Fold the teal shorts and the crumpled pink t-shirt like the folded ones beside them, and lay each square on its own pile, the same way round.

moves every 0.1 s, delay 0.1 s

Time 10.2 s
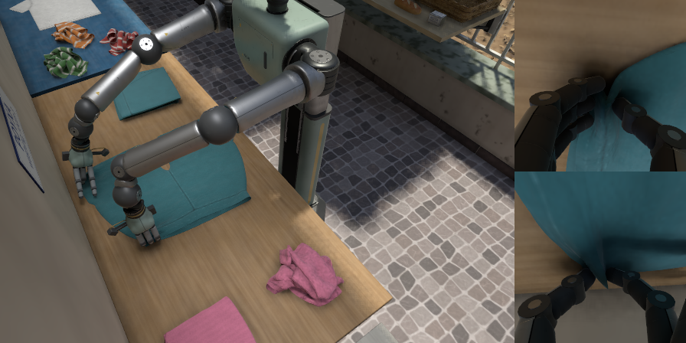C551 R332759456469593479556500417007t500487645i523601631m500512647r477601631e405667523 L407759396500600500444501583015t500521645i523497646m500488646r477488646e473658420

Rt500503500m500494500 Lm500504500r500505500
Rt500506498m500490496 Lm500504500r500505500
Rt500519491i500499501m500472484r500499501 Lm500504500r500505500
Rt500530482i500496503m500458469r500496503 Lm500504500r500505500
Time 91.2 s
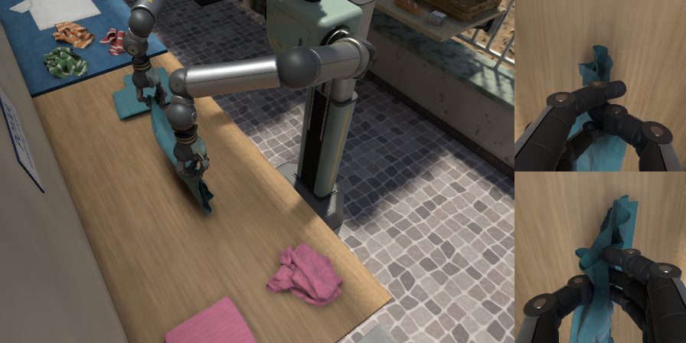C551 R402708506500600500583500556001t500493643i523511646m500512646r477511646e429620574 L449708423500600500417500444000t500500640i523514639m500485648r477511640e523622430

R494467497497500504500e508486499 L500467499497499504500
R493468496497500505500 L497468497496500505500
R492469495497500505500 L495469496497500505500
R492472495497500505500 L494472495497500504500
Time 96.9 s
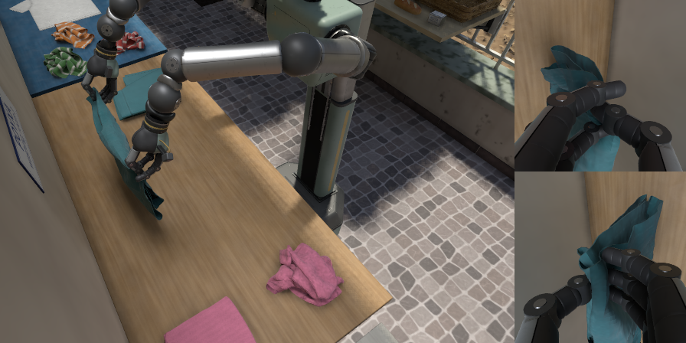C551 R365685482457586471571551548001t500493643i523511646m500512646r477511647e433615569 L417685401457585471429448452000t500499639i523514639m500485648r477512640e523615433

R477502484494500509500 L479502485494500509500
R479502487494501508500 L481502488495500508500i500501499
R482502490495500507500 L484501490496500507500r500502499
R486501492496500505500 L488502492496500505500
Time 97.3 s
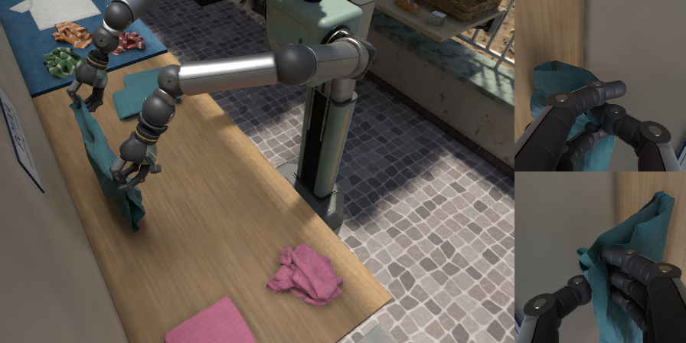C551 R354687474447577465564563543001t500493643i523511646m500512645r477512647e431621565 L408687395447577465436436456000t500499640i523515638m500484648r477513639e520621432

R493500496498500503500 L494500496t500482487
R500498499
L502498501500500501500m500526489
R503499502 L503499501
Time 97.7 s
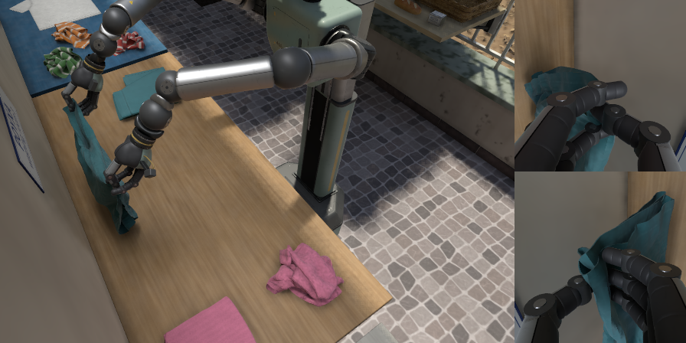C551 R351687472445575463562567541001t500493643i523511646m500512645r477512647e430623564 L405687393445574462438433458000t500499640i523515638m500484648r477513639e519623433

R504505503 L504505502
R505511504 L506512504
R507515505 L508516506
R509516506 L510517506
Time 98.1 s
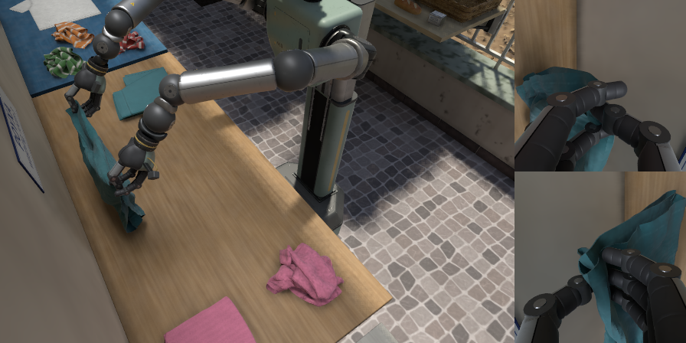C551 R352691473445575463562567541001t500493643i523511646m500512645r477512647e430624565 L406691393445574462438433458000t500499640i523515638m500484648r477513639e520624431

R511517507 L512517507e505512490
R513517508e492513510 L513517509e507514489
R515517510499500501500 L516518510499500502500e510510488
R517517512498500503500 L518518511498500503500
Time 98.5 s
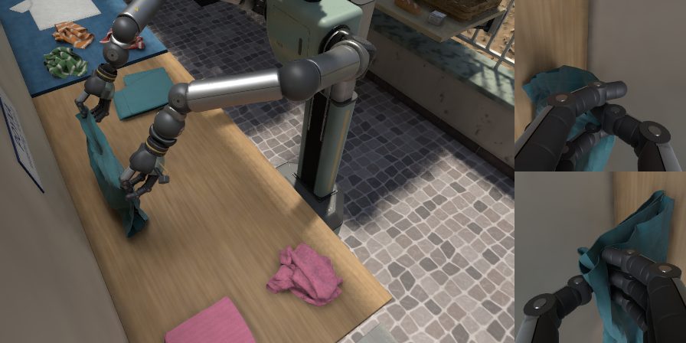C551 R356699476444574463562567541001t500493643i523511646m500512645r477512647e427627569 L411699396444574462439433458000t500499640i523515638m500484648r477513639e523628427

R521516514498500503500 L521517514498500503500
R523515515498500503500 L524516516498500504500
R525516516498500504500 L527517517498500504500
R527517517497500504500 L528518518498500504500
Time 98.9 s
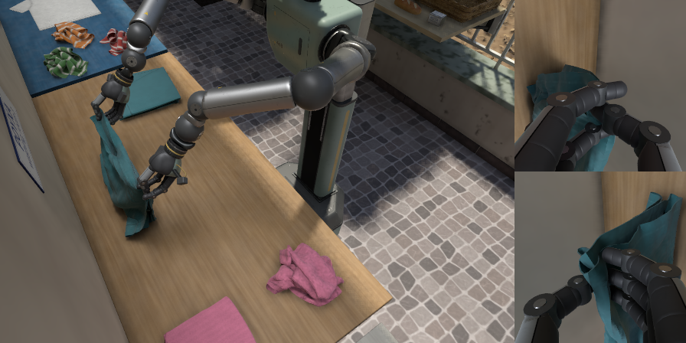C551 R366707482440570460558572539001t500493643i523511646m500512645r477512647e424629581 L421708403440569459443428461000t500499640i523515638m500484648r477513639e533630419

R528517518497500503500 L528518519497500504500
R527518519498500503500 L528520519497500503500
R527520518498500503500 L527522518498500503500
R526521516498500502500e495518513 L526523517e513520490
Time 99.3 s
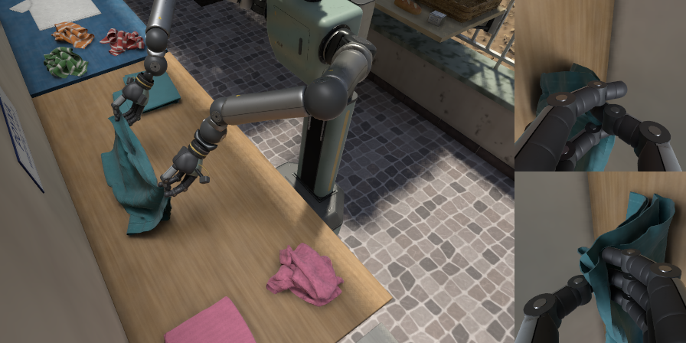C551 R376714489437565458554576536001t500493643i523511646m500512645r477512647e423632587 L431716411437565457446424464000t500499640i523515638m500484648r477514639e539633416

R524523516499500501500e495520511 L525525516500500501500
R524524516500500501500 L524527515499500501500
R523524515499500501500 L523526515
R522524515499500501500 L523526516500500501500e506522494
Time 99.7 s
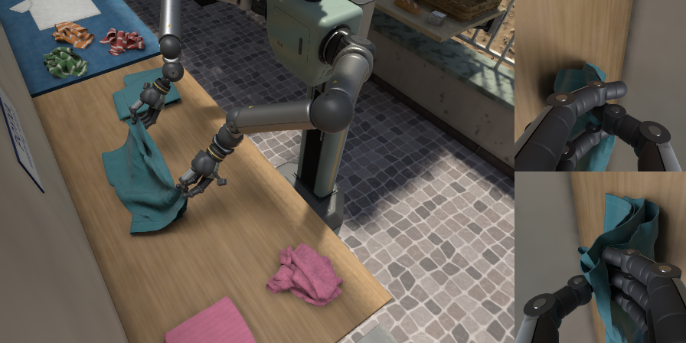C551 R386725496436564457553577535001t500493643i523511646m500512645r477512647e421638593 L441727417436563456448422465000t500499640i523515638m500484648r477514639e543640413

R522525515e497523508 L523525516500500501500e512526494
R522523513e497524508 L523523514
R521522514499500501500e498520507 L523521514499500501500e508519496
R520520513e499520508 L522519515499501502500e513521495
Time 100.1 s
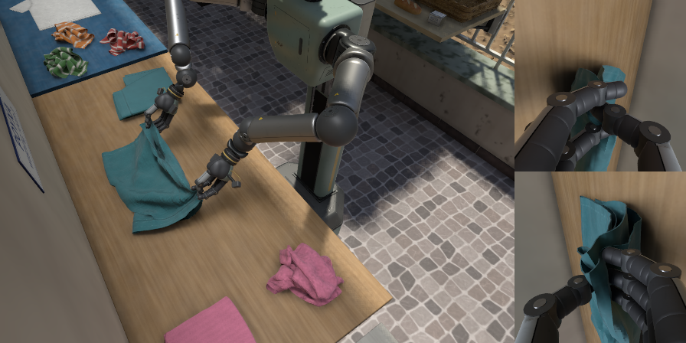C551 R395736502435563457552578535001t500493643i523511646m500512645r477512647e420647596 L451738423435562456449422465000t500499640i523515638m500484648r477514639e547649410

R520519513499500501500e500523511 L522518515499500502500e511520496
R520517512499500502500e500519508 L521515514499500502500e509515498
R518516512499500502500e501515507 L520514514499500502500e508514497
R516515511499500502500e501515508 L519513513e506513499
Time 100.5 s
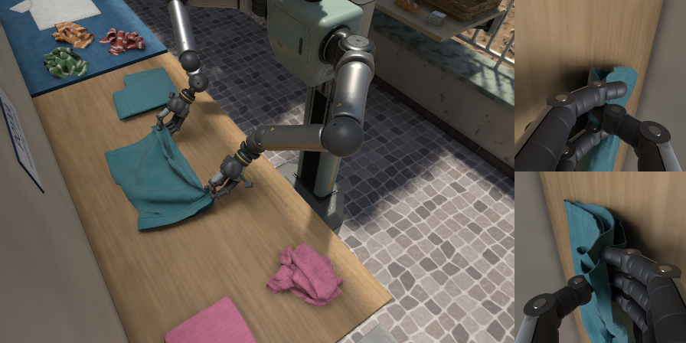C551 R404744507434560456550580534001t500493643i523511646m500512645r477512647e420655601 L460746430434560455451420467000t500499640i523515638m500484648r477514639e552657409

R515513510e501512506 L518511512499500501500e502508499
R514512509499500501500e501509503 L516509510499500502500e497504500
R513510508498500501500e500506500 L515508509e491500502
R511508507e500504497 L512506508e487498502
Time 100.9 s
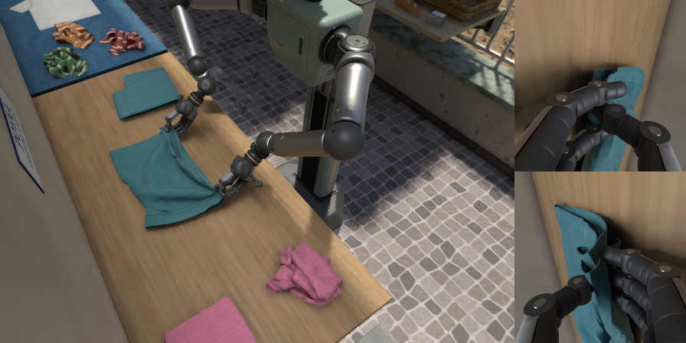C551 R409750511433559455549581532001t500493643i523511646m500512645r477512647e420661603 L467751435433558454452419467000t500499640i523515638m500484648r477514639e553661408

R506503505499500501500e500501497 L507502505499500501500e490499503
R503501502e500501498 L503500502e495501501
hold
hold
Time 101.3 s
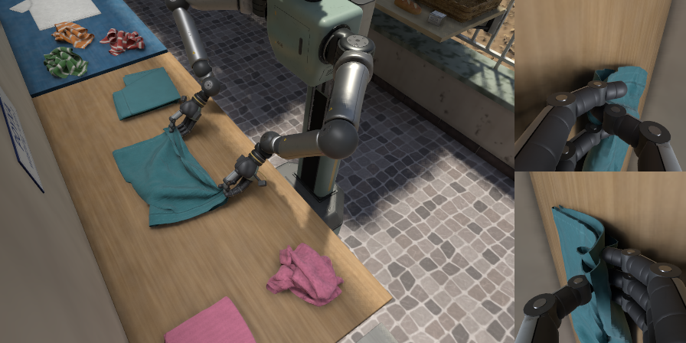C551 R412752513432558455548582532001t500493643i523511646m500512645r477512647e420662602 L469752436432557454452418468000t500499640i523515638m500484648r477514639e549660409

hold
hold
R500499501
R500500501 L501500501
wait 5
Rt500490503i500503501m500503502r500502500 Lt500484489i500498501m500525490r500499500
Rt500484503i500506501m500507502r500506500 Lt500498497i500485506m500513495r500486505
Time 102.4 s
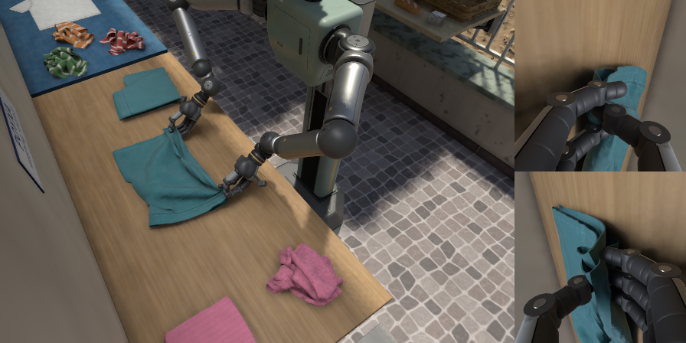C551 R411752513432558455548582531001t500493643i523511646m500512645r477512647e420661602 L469752436432557454453418468000t500499640i523515638m500484648r477514639e549660409

Rt500479502i500509500m500512502r500509500 Lt500520504i500470508m500496498r500471507
Rt500483501i500511500m500513501r500511500 Lt500530505i500460507m500488498r500461507
Rt500488500i500512500m500511500r500512500 Lt500532505i500465504m500486498r500465504
Rt500494500 Lt500520502i500473501m500487499
